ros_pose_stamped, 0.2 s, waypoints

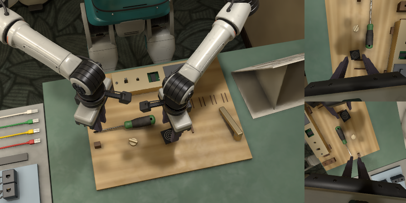R 532 -179 952, 0 0 -100, 85 -52 0, 18. L 560 30 874, 0 0 -100, -99 -16 0, 56. Base. Camera 957 -140 1904, -43 12 -89, 21 98 3
right_pose: {position: {x: 0.5322, y: -0.1785, z: 0.9524}, orientation: {x: 0.872, y: 0.490, z: -0.002, w: 0.000}}
right_gripper: {position: 0.0178}
left_pose: {position: {x: 0.5598, y: 0.0302, z: 0.8743}, orientation: {x: 0.761, y: -0.649, z: 0.001, w: 0.001}}
left_gripper: {position: 0.0559}
base: {forward: 0.0000, left: 0.0000, turn_left: 0.000}

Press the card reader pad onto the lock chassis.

right_pose: {position: {x: 0.5323, y: -0.1787, z: 0.9520}, orientation: {x: 0.869, y: 0.494, z: -0.001, w: -0.002}}
left_pose: {position: {x: 0.5602, y: 0.0322, z: 0.8683}, orientation: {x: 0.761, y: -0.648, z: 0.003, w: -0.001}}
base: {forward: -0.0001, left: 0.0000, turn_left: 0.000}
